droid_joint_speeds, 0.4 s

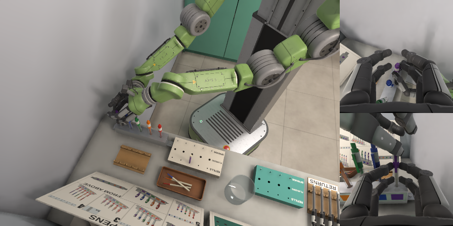R joints 8 4 25 31 133 -59 -23, 660 -108 85, 82 58 0, 58 -82 -1, 7, tips 19 -12 146, 18 12 146, -18 11 146, -18 -11 146. L joints -24 2 38 57 26 -48 86, 668 -107 156, 69 -48 -54, -57 -82 0, 20, tips 19 18 147, 18 -18 147, -18 -18 147, -18 19 147. Torso joints 756. Base. Camera 745 354 833, -29 -42 -86, -80 59 -2

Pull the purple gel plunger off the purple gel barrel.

[0.00, 0.00, 0.00, 0.00, 0.00, 0.00, 0.00, 1.00, 0.000, 0.000, 0.000, 0.000, 0.000, 0.000, 0.000, 0.000, 0.000, 0.000, 0.000, 0.000, 0.00, 0.00, 0.00, 0.00, 0.00, 0.00, 0.00, 0.85, 0.000, 0.000, 0.000, 0.000, 0.000, 0.000, 0.000, 0.000, 0.000, 0.000, -0.005, -0.003, 0.000, 0.000, 0.000, 0.000]
